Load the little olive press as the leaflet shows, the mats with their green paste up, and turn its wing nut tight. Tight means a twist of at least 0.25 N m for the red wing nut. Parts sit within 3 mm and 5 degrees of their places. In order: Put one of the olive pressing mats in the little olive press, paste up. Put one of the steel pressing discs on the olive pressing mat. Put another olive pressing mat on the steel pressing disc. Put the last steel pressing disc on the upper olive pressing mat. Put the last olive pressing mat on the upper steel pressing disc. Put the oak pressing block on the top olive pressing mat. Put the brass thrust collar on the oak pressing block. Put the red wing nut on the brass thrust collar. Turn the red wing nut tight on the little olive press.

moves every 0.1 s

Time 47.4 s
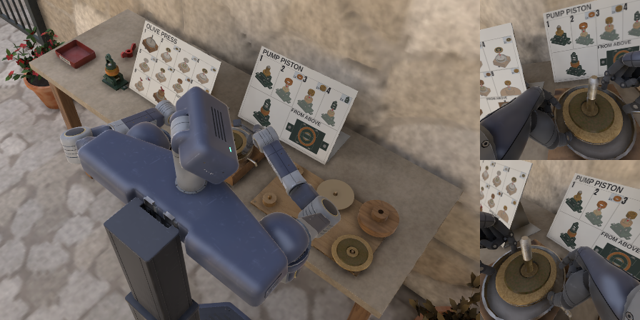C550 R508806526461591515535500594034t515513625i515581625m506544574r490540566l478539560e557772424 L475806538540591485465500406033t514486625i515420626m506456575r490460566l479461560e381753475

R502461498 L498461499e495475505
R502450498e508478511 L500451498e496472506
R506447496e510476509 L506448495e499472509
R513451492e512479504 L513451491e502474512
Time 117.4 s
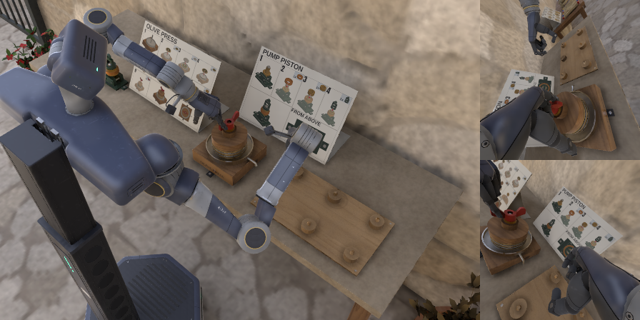C550 R540780491483598504519500598028t516517606i516577608m506544574r490540566l478539559e508772411 L476782526504598517403500525065t515507625i516398625m506457574r490460566l479460559e386714570

L492500503i499502500
L492500504i499502499
L491500505i499502499
L491500506i499501499
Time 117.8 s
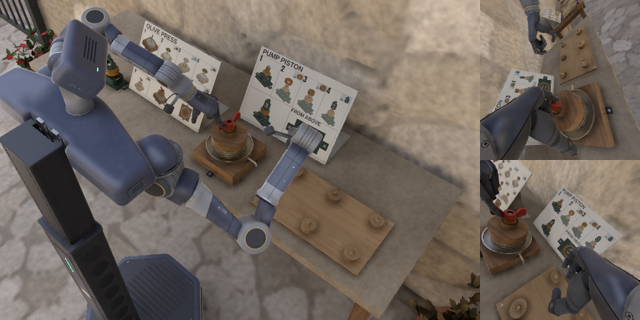C550 R540780491483598504519500598028t516517606i516577608m506544574r490540566l478539559e508772411 L474782527504598517403500526065t515507625i516397625m506457574r490460566l479460559e383714571

L492500506i498502499
L492500507i498503500
L492500508i498504500
L493500508i498505500
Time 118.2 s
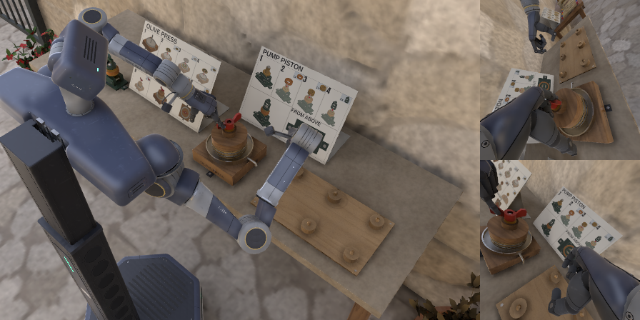C550 R540780491483598504519500598028t516517606i516577608m506544574r490540566l478539559e508772411 L472782528504599517404500526067t515507625i516393623m506457574r490460566l479460559e381714571

L493500509i497505500
L493500510i496506501e495499500
L493500511i495507501e494498500
L498500500500500500500i495508501e503501500
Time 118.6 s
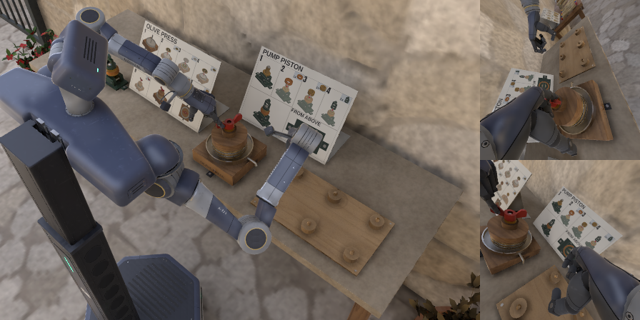C550 R540780491483598504519500598028t516517606i516577608m506544574r490540566l478539559e508772411 L472782529504599516404500527068t515507625i517392623m506457574r490460566l479460559e379714571

L498500499500499500500i495508501
L497500502500498499500i496507501
L496500504i497504500
Li497504500
